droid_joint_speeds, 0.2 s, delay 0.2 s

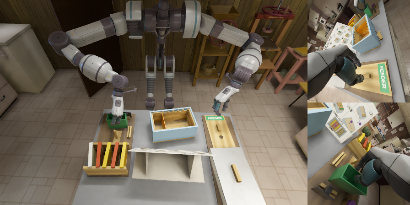R joints 100 65 -105 127 29 -75 69, 601 -309 107, 1 -31 -95, 100 3 0, 18, tips 22 39 153, 30 77 154, 6 77 154. L joints 25 73 -13 122 77 -55 -34, 567 364 151, 22 14 -97, -47 88 2, 31, tips 21 -32 153, 30 -84 155, 6 -84 154. Torso joints 502. Base. Camera 1238 -70 954, -68 0 -73, 1 100 0

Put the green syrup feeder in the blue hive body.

[0.00, 0.00, 0.00, 0.00, 0.00, 0.00, 0.00, 1.00, 0.005, 0.041, -0.009, 0.000, -0.028, -0.007, 0.000, -0.023, -0.006, 0.00, 0.00, 0.00, 0.00, 0.00, 0.00, 0.00, 0.74, 0.000, 0.000, 0.000, 0.000, 0.000, 0.000, 0.000, 0.000, 0.000, 0.000, 0.000, 0.000, 0.00]
